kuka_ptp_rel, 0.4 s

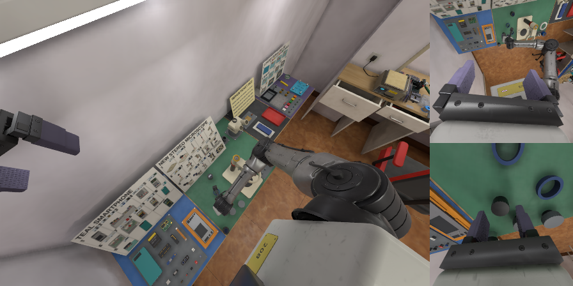R joints 30 29 -105 96 25 -63 -75, 206 -110 55, 0 0 -100, -23 -97 0, 53. L joints 106 31 -76 97 121 -100 58, 460 83 753, -16 -22 -96, -26 -93 26, 94. Torso joints 604. Base. Camera 203 -47 971, 31 -34 -89, -74 -68 0

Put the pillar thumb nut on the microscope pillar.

R: PTP_REL {A1 -0.13, A2 -0.23, A3 -0.03, A4 -0.70, A5 -0.01, A6 0.45, A7 -0.12}
